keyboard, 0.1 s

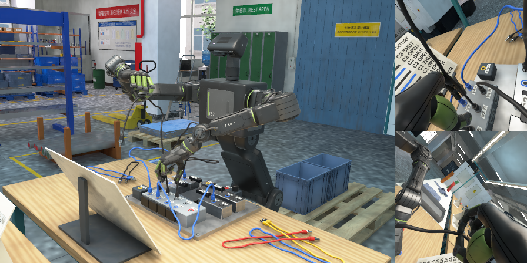R -180 182 1251, 25 82 -52, 67 -54 -52, 0, tips 18 35 107, 22 52 109, 6 45 63, -10 43 56, -22 42 51. L -91 478 1276, -7 99 9, 100 7 1, 33, tips 15 -23 124, 24 -71 125, 6 -71 125, -10 -41 65, -21 -40 59. Base. Camera 612, 1 23 97, 100 -3 0

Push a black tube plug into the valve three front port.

L> d1 r18 s13 i1 e1 little 0 1 2
